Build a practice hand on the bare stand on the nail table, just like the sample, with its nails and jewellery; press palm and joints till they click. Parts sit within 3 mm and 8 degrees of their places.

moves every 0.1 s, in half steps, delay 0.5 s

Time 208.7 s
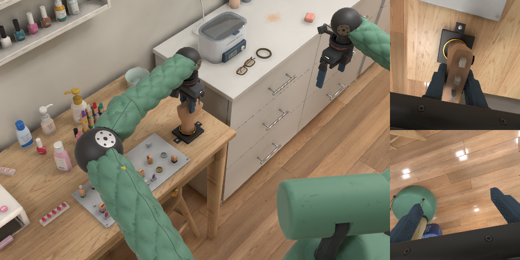C548 R615766550500600500573500568110e716766498 L497802549500600501428500569028e444726434

hold
L501496498
L499480497
L498458495
L494428493500502500500
L491408490500508500495e512470497
L473418473500530500500e492474483
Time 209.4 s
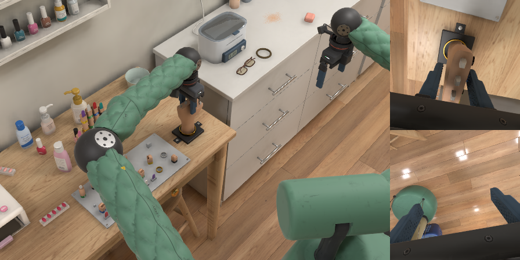C548 R615766550500600500573500568110e716766498 L497802549500600501428500569039e444726434

L450446454500554500500e462496468
L430486441500570500500e441518459
L426512439500574500500e438532458
L427526437498576499500e437540455
L430526436500576500500e439540454
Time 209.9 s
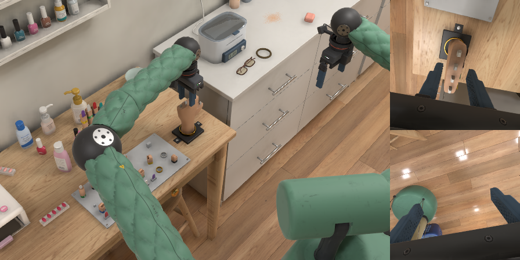C548 R615766550500600500573500568110e715766498 L496787548500600501431500572035e443718430

L428526436500576500500e441540450
L426526435500578500500e444540449
L428526436500578500500e447542451
L428526436500578500500e451538448
L426528435500578500500
